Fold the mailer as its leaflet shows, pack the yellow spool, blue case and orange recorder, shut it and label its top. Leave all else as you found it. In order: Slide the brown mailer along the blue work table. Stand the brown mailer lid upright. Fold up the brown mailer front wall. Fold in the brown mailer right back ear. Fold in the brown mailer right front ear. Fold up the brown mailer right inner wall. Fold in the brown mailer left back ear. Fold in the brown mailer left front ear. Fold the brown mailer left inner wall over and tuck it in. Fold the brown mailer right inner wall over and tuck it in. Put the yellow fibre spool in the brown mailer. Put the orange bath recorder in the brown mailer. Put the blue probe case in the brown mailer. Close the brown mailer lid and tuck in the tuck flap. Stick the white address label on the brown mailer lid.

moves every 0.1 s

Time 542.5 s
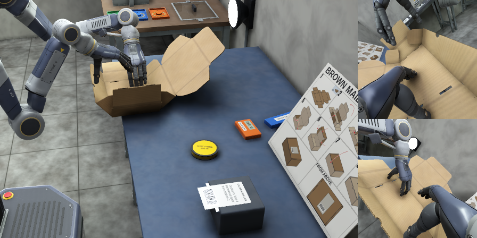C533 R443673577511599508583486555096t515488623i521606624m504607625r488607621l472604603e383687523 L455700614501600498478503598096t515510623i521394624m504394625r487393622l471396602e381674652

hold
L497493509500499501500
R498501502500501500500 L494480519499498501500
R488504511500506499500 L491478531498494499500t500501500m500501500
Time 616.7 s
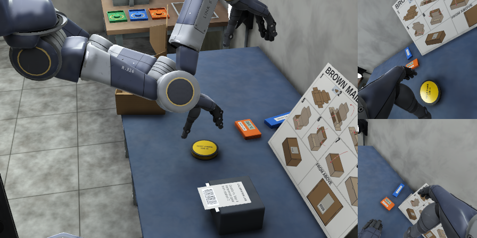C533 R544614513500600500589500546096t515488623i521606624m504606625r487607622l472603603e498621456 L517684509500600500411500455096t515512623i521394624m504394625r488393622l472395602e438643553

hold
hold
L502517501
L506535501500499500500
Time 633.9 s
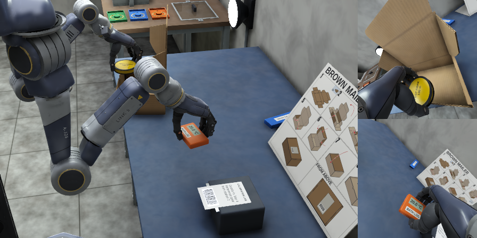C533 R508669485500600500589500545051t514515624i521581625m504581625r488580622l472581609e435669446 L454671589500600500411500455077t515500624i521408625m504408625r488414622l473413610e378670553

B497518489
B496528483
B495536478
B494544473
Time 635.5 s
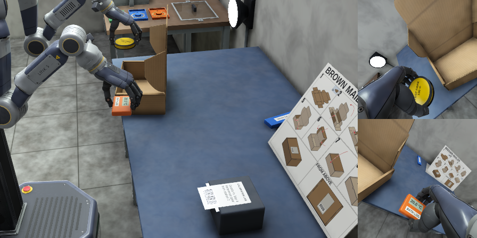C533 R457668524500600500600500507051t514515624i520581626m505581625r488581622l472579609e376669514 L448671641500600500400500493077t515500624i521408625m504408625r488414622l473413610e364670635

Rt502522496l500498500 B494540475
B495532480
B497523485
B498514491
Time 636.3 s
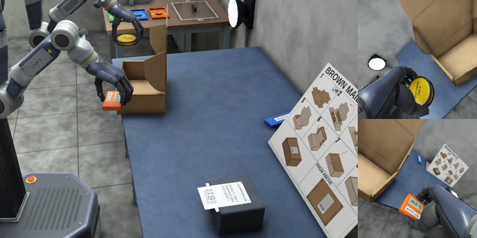C533 R451669530500600500600500501051t515515624i520581626m505581625r488580622l472577609e368669528 L449671647500600500400500499077t515500624i521408625m504408625r488414622l473413610e365670649

hold
L499500498
L499500479
L500499459
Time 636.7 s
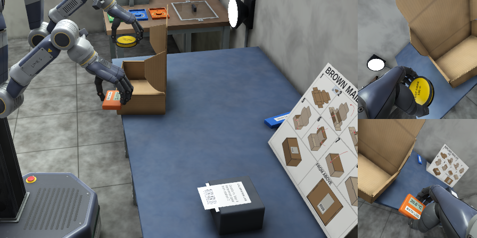C533 R451669531500600500600500501051t515515624i520581626m505581625r488580622l472577609e368669528 L449671641500600500400500499077t515500624i521408625m504408625r488414622l473413610e364670649

L500499450t502478500i498514500
L501500449
L501500450
L503500451
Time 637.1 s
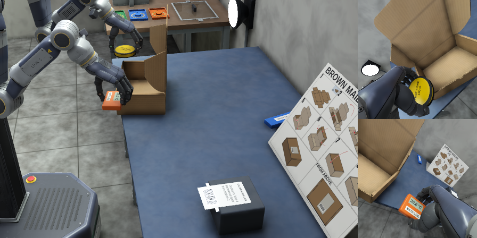C533 R451669530500600500600500501051t515515624i520581626m505581625r488580622l472577609e368669528 L450671619500600500400500499077t516500624i521408625m503408625r488415622l473413610e372669653

L507502452
L510503455
Rt500522496m500494499 L506501472
L501499491t500478500i500514500
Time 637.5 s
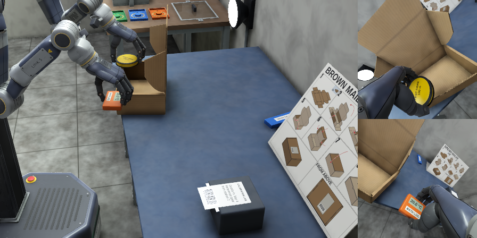C533 R451669530500600500600500501051t515515624i520581626m504581625r488580622l472577609e368669528 L453672604500600500400500499077t516500624i521408625m503408625r488415622l473413610e387666654

hold
hold
L499500501
hold
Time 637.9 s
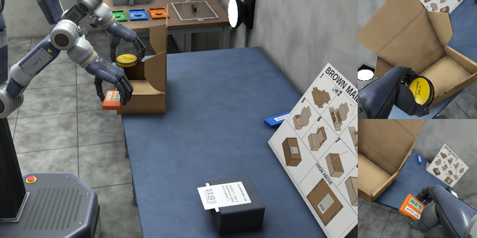C533 R451669530500600500600500501051t515515624i520581626m504581625r488580622l472577609e368669528 L453672604500600500400500499077t515500624i521408625m504408625r488414622l473413610e387666654

L510504501t499479500e507497504
L527511502e515494506
L532522502
L523534502
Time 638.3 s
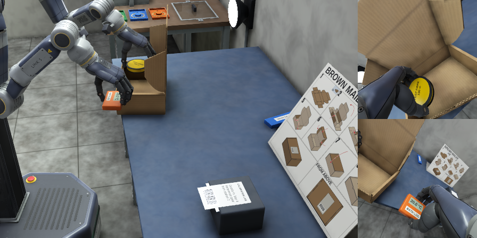C533 R451669530500600500600500501051t515515624i520581626m504581625r488580622l472577609e368670528 L464680604500600500400500499077t514500624i521408625m504408625r488414622l473413610e391665656

L511541501
L503544501
L499538500
L498527500
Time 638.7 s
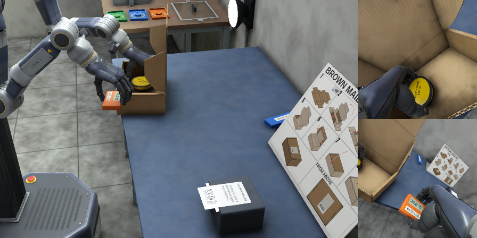C533 R451669530500600500600500501051t515515624i520581626m504581625r488580622l472577609e368670528 L466697605500600500400500499077t514500624i521408625m504408625r488414622l473413610e383667654

L499514501
L499505501
hold
hold
hold
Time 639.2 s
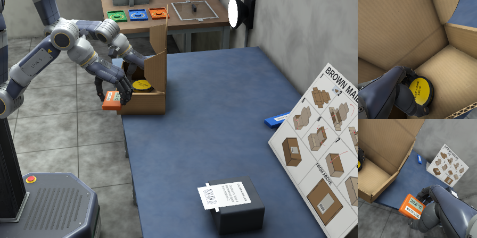C533 R451669530500600500600500501051t515515624i520581626m504581625r488580622l472577609e368670528 L466700605500600500400500499077t514500624i521408625m504408625r488414622l473413610e380668654

R499499500
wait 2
Lt500489501i499507501m500503500l500499500
Lt500501500i500501500m500501500r500501500l500499500
Lt500501500i500499500m500498500r500498500l500499500
Lt500502500i500497500m500497500r500497500l500498499
Rt499522496i501488499 Lt500503500i500496500m500496500r500495500l500496499
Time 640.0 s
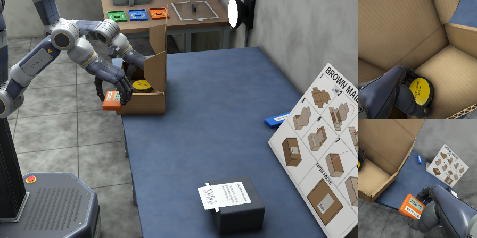C533 R451669530500600500600500501051t515515624i520581626m504581625r488580622l472577609e368670528 L466699605500600500400500499083t514504624i521405625m503406625r488412622l473411609e380668654

Lt500505500i500491500m500492500r500489500l499489496
Li500493500r500487500
Lt501502500i500497500l499493497
Lt501500500l500496498
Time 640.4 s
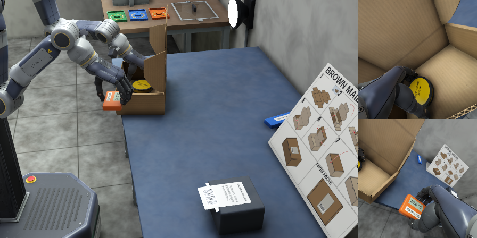C533 R451669530500600500600500501051t514515624i521581626m505581626r488581622l472577609e368670528 L466699605500600500400500499095t515508624i521398625m503398625r488399622l472400605e380668654

hold
L499499500m501500500
L499498500
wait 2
Rt501522496 L499499501
hold
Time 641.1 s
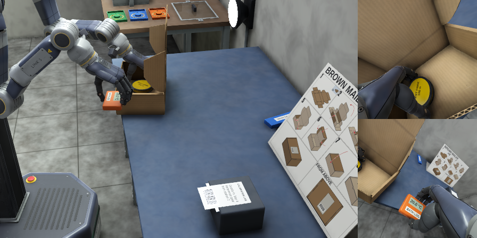C533 R451669530500600500600500501051t514515624i521581626m505581626r488581622l472577609e368670528 L466699605500600500400500499094t515508624i521399625m504398625r488399622l472399604e381668654

L499494501
L499485500
L499474500
L499465500e520493505
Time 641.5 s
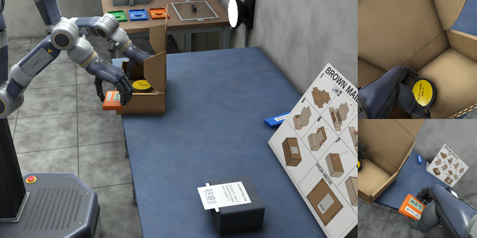C533 R451669530500600500600500501051t514515624i521581626m505581626r488581622l472577609e368670528 L465693605500600500400500499094t515508624i521399625m504398625r488399622l472399604e383667654

L498461500e523492506
Rt502522496i499488499 L495462501
L487466500
L476472500
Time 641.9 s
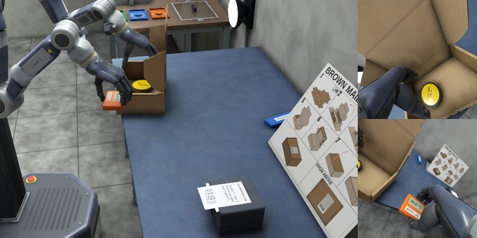C533 R451669530500600500600500501051t515515624i521581626m504581626r488581622l472577609e368670528 L463677605500600500400500499094t515508624i521399625m504398625r488399622l472399604e391665656

L476481501
L486492501
hold
L500500500
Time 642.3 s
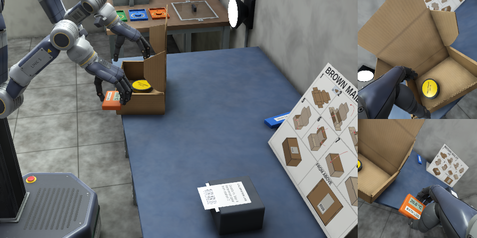C533 R451669530500600500600500501051t515515624i521581626m504581626r488581622l472577609e368669528 L457672605500600500400500499094t515508624i521399625m504398625r488399622l472399604e389665655

hold
R499499511 L492499508
R499499530 L477497523
R499500544 L469496535
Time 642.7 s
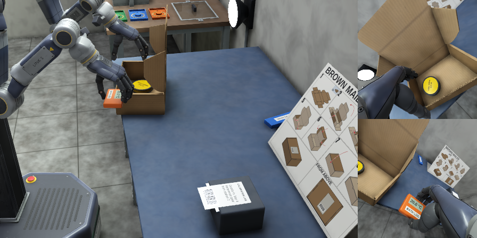C533 R451669536500600500600500501051t515515624i521581626m504581626r488581622l472577609e368670528 L453672609500600500400500499094t515508624i521399625m504398625r488399622l472399604e383667655

R498500548 L470496541
R499500548 L483496543
R501501547 L501496543
R503502546 L518497541
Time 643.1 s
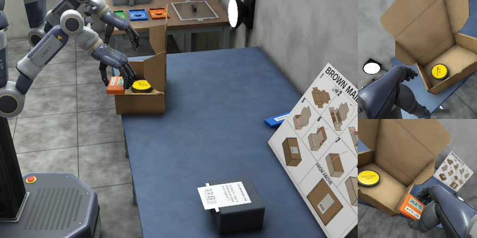C533 R451669554501600500600499501051t515515624i521581626m504581626r488581622l472577609e374669527 L445670625500600499400500499094t515508624i521399625m504398625r488399622l472399604e366670650

R504503546e531493492 L530497537
R504504546e534491495 L536497533e532492529
R505506546 L537496531e532490530
R504505535 L528497524e524491520
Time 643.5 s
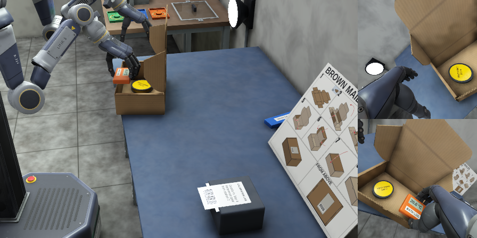C533 R453671577500600499600500501051t515515624i521581626m504581626r488581622l472577609e388665525 L461669642500600500400500499094t515508624i521399625m504398625r488399622l472399604e378667661

R501502516 L513498511
hold
R498499498
hold
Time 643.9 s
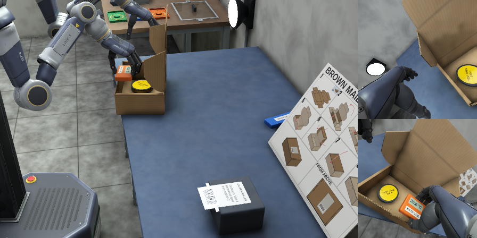C533 R453672581500600500600500501051t515515624i521581626m504581626r488581622l472577609e391665526 L464668645500600500400500499094t515508624i521399625m504398625r488399622l472399604e380666663

hold
hold
R501499499 L500500499
hold
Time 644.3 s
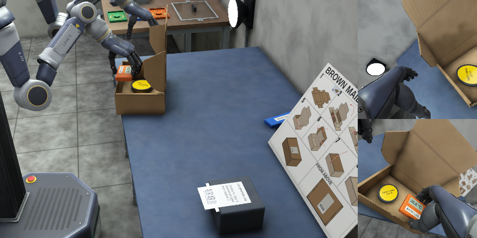C533 R454672581500600500600500501051t515515624i521581626m504581626r488581622l472577609e391665526 L464669645500600500400500499094t515508624i521399625m504398625r488399622l472399604e380666663

hold
hold
R517507499
R534517499
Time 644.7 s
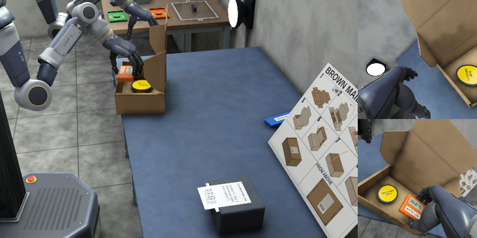C533 R457673581501600500600499501051t515515624i521581626m504581626r488581622l472577609e392664526 L464669645500600500400500499094t515508624i521399625m504398625r488399622l472399604e381666663

R530530499500501500500
R517539499500501500500
R506544500
R500543500
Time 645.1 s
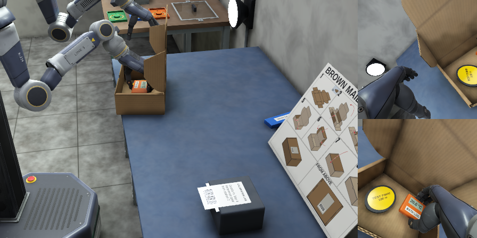C533 R466689581500600500600500500051t515515624i521581626m504581626r488581622l472577609e389665527 L464669645500600500400500499094t515508624i521399625m504398625r488399622l472399604e380666663

R498533500
R499520499e492502499
R499509499
hold
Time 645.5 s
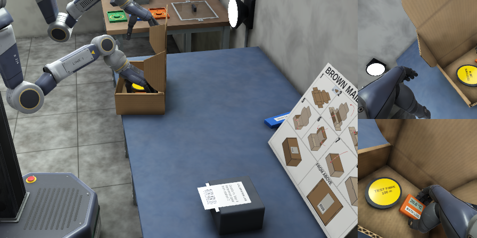C533 R466699581500600500600500500051t515515624i521581626m504581626r488581622l472577609e384667527 L464669645500600500400500499094t515508624i521399625m504398625r488399622l472399604e380666663

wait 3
R499499500
hold
hold
Rt501517497i500491499m500495499
Rt500506500i500497500m500498500r500499500
Rt500499500i500501500m500501500r500501500l500501500
Rt500498500i500502500m500502500r500503500l500503500
R498499500t500497500i500503500m500504500r500504500l500504500
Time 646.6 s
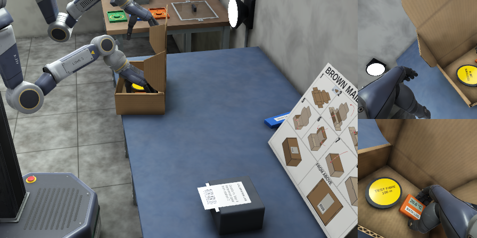C533 R466699581500600500600500500055t515513624i521583626m504583626r488582622l472579609e384667527 L464669645500600500400500499094t515508624i521399625m504398625r488399622l472399604e380666663

Rt500496500i500504500m500504500r500505500l500505500
Rt500491500i500508500m500506500r500507500l501509500
Rt500493500i500505500
hold
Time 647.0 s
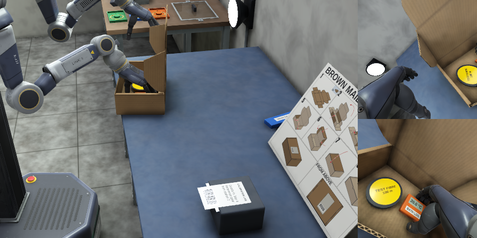C533 R466699581500600500600500500070t515504625i521590626m504589626r488590622l473589609e384667527 L464669645500600500400500499094t515508624i521399625m504398625r488399622l472399604e380666663

Rl500501500
Rl499502499
Rl499503499
R500499499
Rl500499500
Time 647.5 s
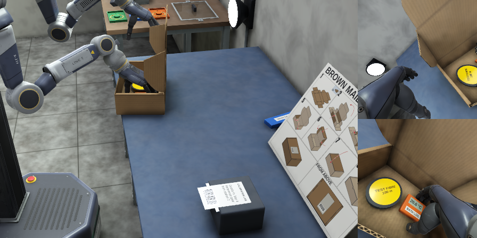C533 R466699581500600500600500500070t515504625i521590626m504589626r488590622l472592608e384667527 L464669645500600500400500499094t515508624i521399625m504398625r488399622l472399604e380666663

R499498500l500499500
Rl500501500
R499497500
R499490499
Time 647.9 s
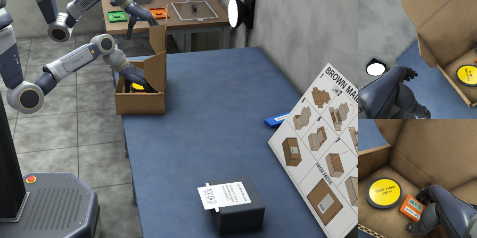C533 R466698581500600500600500500070t515504625i521590626m504589626r488590622l472592608e385667527 L464669645500600500400500499094t515508624i521399625m504398625r488399622l472399604e380666663

R499480499l500499500
R499470500
R499462500
R496461500
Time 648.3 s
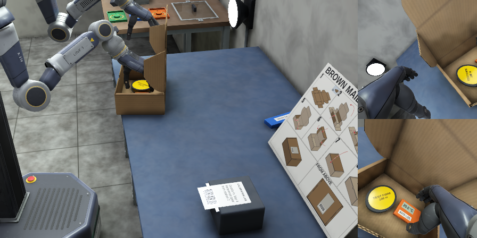C533 R466684581500600500600500500070t515504625i521590626m504589626r488590622l472591608e390665526 L464669645500600500400500499094t515508624i521399625m504398625r488399622l472399604e380666663

R492463500
R482469500e510495498
R474476499e501499498
R480487499
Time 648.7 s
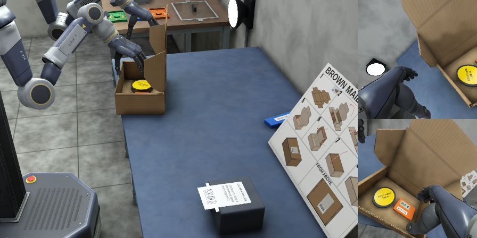C533 R458672581501600500600499500070t515504625i521590626m504589626r488590622l472591608e394663526 L464669645500600500400500499094t515508624i521399625m504398625r488399622l472399604e380666663

hold
R499500500
hold
hold
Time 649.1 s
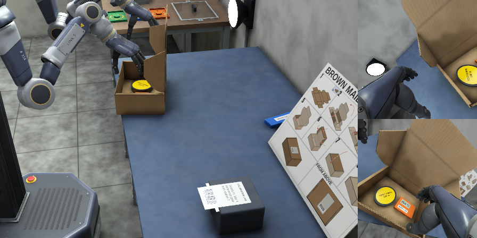C533 R457672581500600500600500500070t515504625i521590626m504589626r488590622l472591608e394663526 L464669645500600500400500499094t515508624i521399625m504398625r488399622l472399604e380666663

hold
R486499480t500501500i500502500r500499500l500499501 L498478500
R473499460t500508500i500499500m500498500 L499456500
R467499452t500502500i500501500m500499500 L499446499
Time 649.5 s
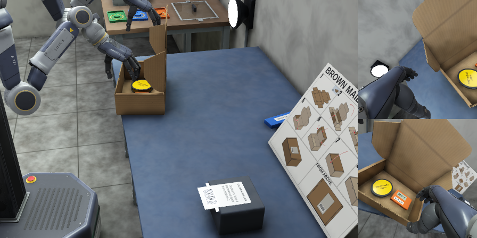C533 R450672570500600500600500500066t515508625i521590626m504588626r488589622l472591609e383667526 L464657645500600500400500499094t515508624i521399625m504398625r488399622l472399604e387663667

R468499452t500508500i500496500m500497500 L498451498
R472498452t500497500i500498500m500500499 L498470499
R479497450m500501500 L499489500
R493496449
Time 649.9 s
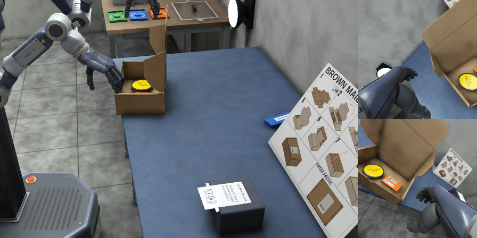C533 R440671548500600500600500500066t515507625i521588626m504588625r488589622l472590609e356670542 L464646645500600500400500499094t515508624i521399625m504398625r488399622l472399604e399656671

R508496449499499500500
R524495453
R532493461 L500500499
R522494477
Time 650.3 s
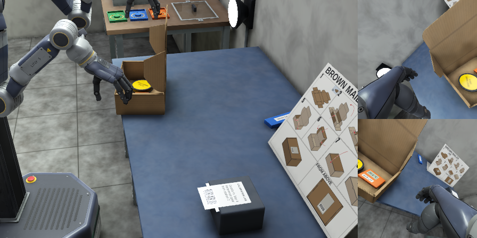C533 R451669530500600500600500501067t515506625i521588626m504589626r488589622l472590609e367670530 L464646645500600500400500499094t515508624i521399625m504398625r488399622l472399604e399656671

R507497493500500500500
hold
hold
hold
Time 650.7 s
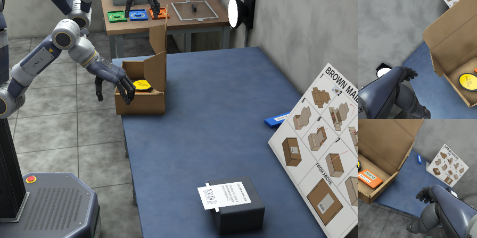C533 R451668530500600500600500501067t515506625i521588626m504589626r488589622l472590609e369669527 L464646645500600500400500499094t515508624i521399625m504398625r488399622l472399604e399656671

hold
hold
R499501500
hold
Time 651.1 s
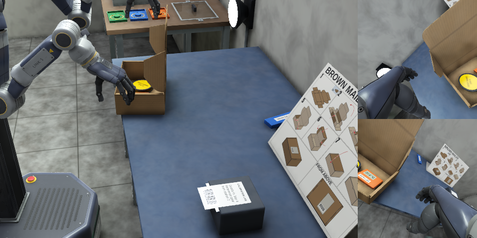C533 R452669530500600500600500501067t515506625i521588626m504589626r488589622l472590609e369669527 L464646645500600500400500499094t515508624i521399625m504398625r488399622l472399604e399656671

hold
hold
hold
B504498502
B512495504
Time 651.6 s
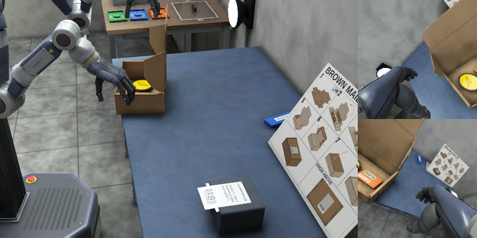C533 R452668530500600500600500501067t515506625i521588626m504589626r488589622l472590609e370669527 L464646645500600500400500499094t515508624i521399625m504398625r488399622l472399604e399656671

B522492507
B530490510
B537488513
B543485515
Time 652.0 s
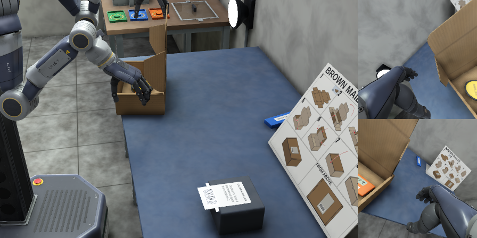C533 R466669529500600500600500504067t515506625i521588626m504589626r488589622l472590609e384669524 L475646644500600500400500496094t515508624i521399625m504398625r488399622l472399604e409656668

B549483517
B553482519
B556482520
B558481520
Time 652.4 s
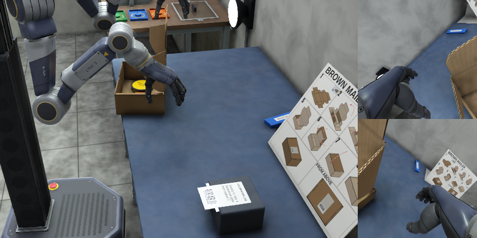C533 R492669528500600500600500510067t515506625i521588626m504589626r488589622l472590609e410669519 L495646644500600500400500490094t515508624i521399625m504398625r488399622l472399604e428656665

B559481521
B557481521
B555482519
B551483517
